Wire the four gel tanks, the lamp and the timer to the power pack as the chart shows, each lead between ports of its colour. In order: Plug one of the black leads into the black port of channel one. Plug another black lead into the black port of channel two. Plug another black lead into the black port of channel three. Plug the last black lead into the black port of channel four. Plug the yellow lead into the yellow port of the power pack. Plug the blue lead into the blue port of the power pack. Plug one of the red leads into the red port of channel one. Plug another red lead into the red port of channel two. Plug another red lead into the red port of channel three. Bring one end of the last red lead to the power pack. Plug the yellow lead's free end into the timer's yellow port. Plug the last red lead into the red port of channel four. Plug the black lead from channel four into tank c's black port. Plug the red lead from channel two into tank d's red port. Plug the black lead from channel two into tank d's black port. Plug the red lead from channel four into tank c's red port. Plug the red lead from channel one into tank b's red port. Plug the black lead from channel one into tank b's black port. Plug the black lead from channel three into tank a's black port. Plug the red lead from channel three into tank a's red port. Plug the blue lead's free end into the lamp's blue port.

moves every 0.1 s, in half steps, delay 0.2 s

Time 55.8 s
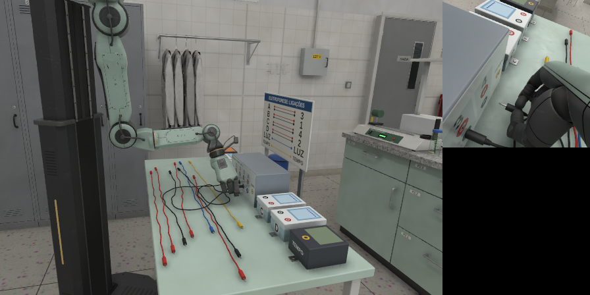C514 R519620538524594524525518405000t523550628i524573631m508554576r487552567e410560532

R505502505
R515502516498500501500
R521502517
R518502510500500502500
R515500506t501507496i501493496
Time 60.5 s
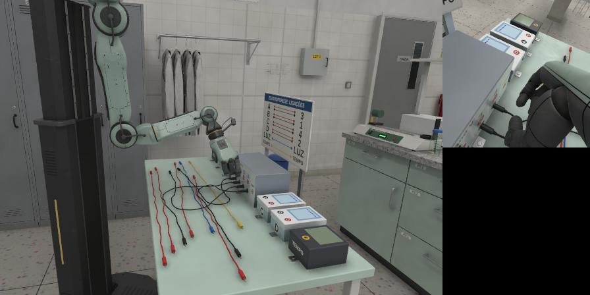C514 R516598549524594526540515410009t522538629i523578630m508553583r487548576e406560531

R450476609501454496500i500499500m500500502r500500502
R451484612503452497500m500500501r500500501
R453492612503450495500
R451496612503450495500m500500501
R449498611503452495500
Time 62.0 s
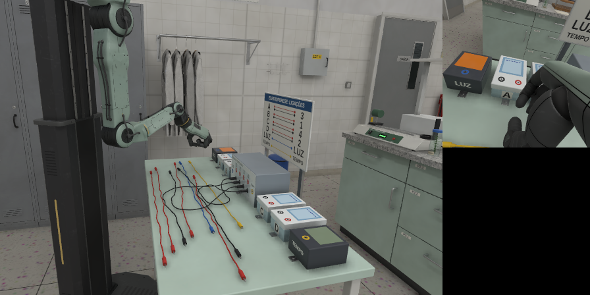C514 R473602637494593537599501514009t522537629i523576631m508553590r487548580e407560533

R468570542498480500500
R474554531500484500500
R484532517
hold
hold
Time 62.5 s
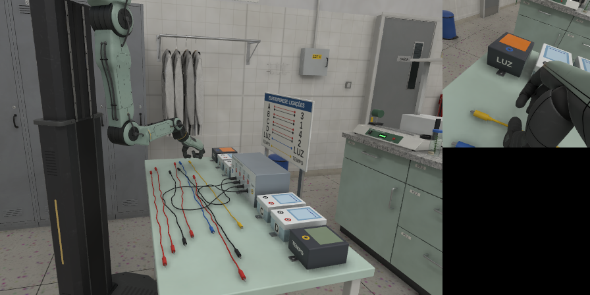C514 R464620649488594533594501533009t522537629i523576631m508553590r487548580e409560538

hold
R496510516500490500500
R491520531500480500500
R489524537500476500500
R487526538500474500500
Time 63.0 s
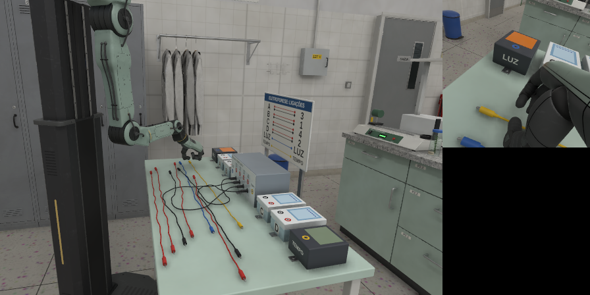C514 R463622652486593533592500538009t522537629i523576631m508553590r487548580e410560540

R490524535500478500500
R492524525502486500500
R494522515502492500500
R498516508
R500508502
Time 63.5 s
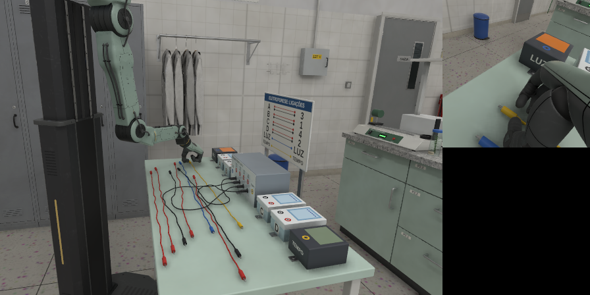C514 R461628660480593530584500554009t522537629i523576631m508553590r487548580e413559547

hold
hold
Rt500502500i500497500
Rt500504500i501495500
hold
Ri501495500
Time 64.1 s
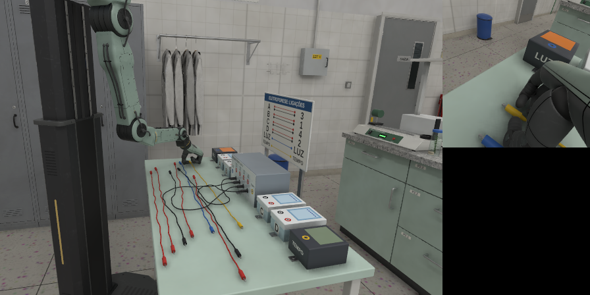C514 R460630661480593530583500556007t522538628i524575631m508553590r487548580e414559548

Ri500495500
Ri500495500
Rt500498500i500500499
Rt500501499i500499498m500500498r500500498
Rt500502499i500498498m500499496r500500496
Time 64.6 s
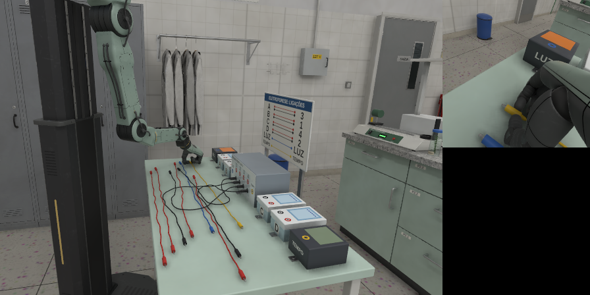C514 R460630661480593530583500556001t522540628i524568631m508553590r487548580e414559548

Rt500503499i501497499
Rm500500496r500500496
Rm500500496r500500497
Rt500503500i500498500m500500496r500500497
Rt500502500m500500496r500501497
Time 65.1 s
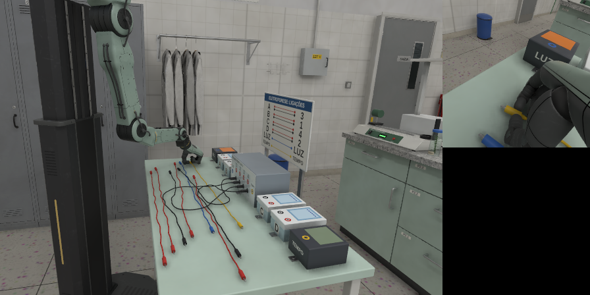C514 R460631661480593530583500556000t522541628i525568630m508552585r487549575e414559548

Ri500499500m500501498
R500492500t500503499i500497499r500501500
R500476500t501506498i501494498m500501499r500501499
R503456495500502500500i501494497m500501497r500501498
R509438486500506500500t501507497i501493497r500501497
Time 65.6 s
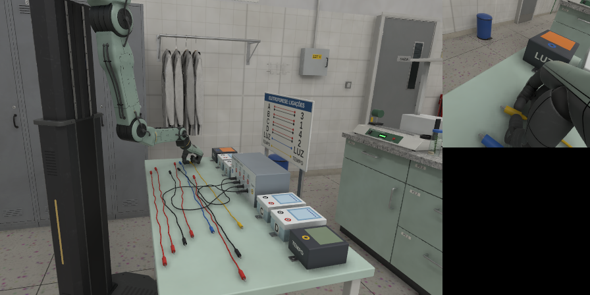C514 R460629661480593530583500555000t522541628i525568630m508553580r487550572e413559547

R519428472502512500500t501508497i501493497m500500497
R529426453502518500500t502510496i502491496r500501498
R536430441502524500500t502511495i502490494
R540436433502526500500t502513494i502488493
R542444426500528500500t502514493i502487492
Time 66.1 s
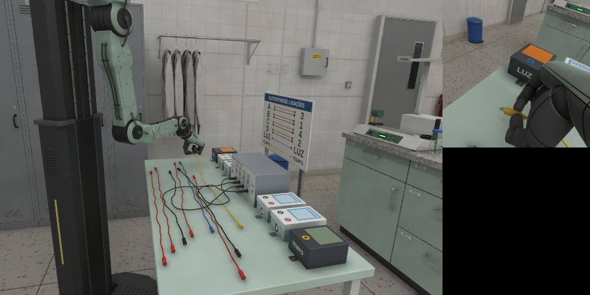C514 R466611653483593534589499546000t522543628i525566631m508554576r487551568e410560539

R543452422500532502500t503515492i503486491
R542464415500534502500
R543474411498534501500
R544480410498534501500
R542486407496536501500
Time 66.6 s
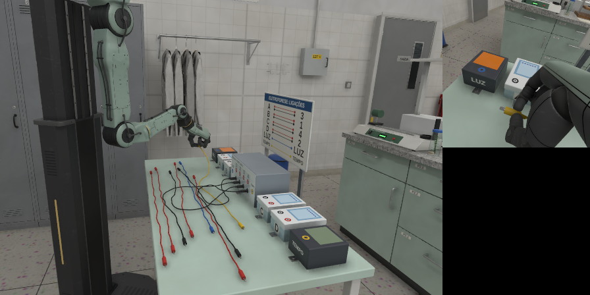C514 R477597632493592538598500518000t522543628i525566631m508554576r487552568e404560529

R540492407496538501500
R540494409498538501500
R540496407496536501500
R540496407496538501500
R538498406496538501500
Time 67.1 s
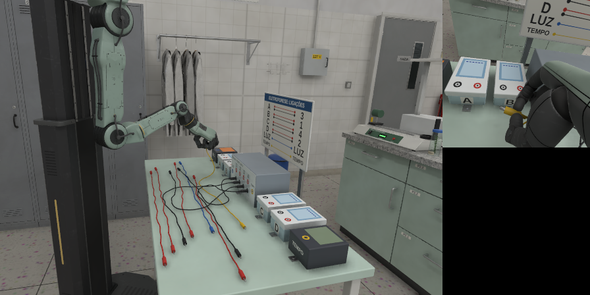C514 R489594606504593538599503484000t522543628i525566631m508554576r487552568e399560523

R539500404496538499500
R537500404496540499500
R536502406496540499500
R536504406494540501500
R534506405494540501500
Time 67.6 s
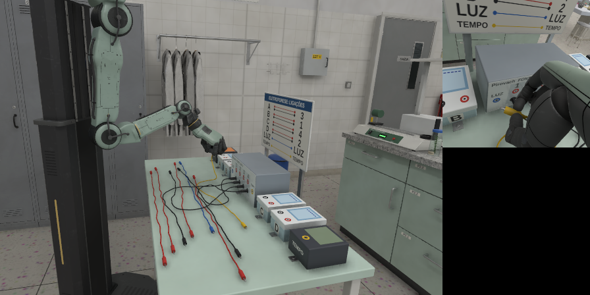C514 R500593580516593532586503450000t522543628i525566631m508554576r487552568e395560523

R534508405496540499500
R534512405496540499500
R534516405494540499500
R534524407494538501500
R533534411496538501500
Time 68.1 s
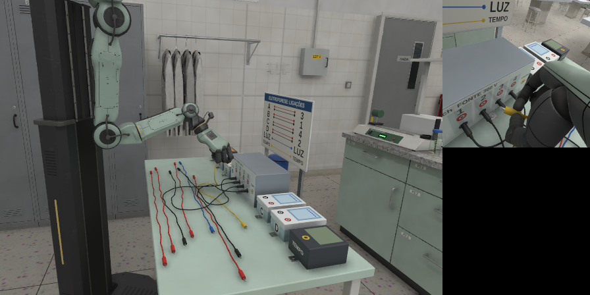C514 R510596553526594522562502422000t522543628i525566631m508554576r487552568e397560527

R532544415496536501500
R530554423496532501500
R530558435498528501500
R529554453497520503500
R532544477498512501500
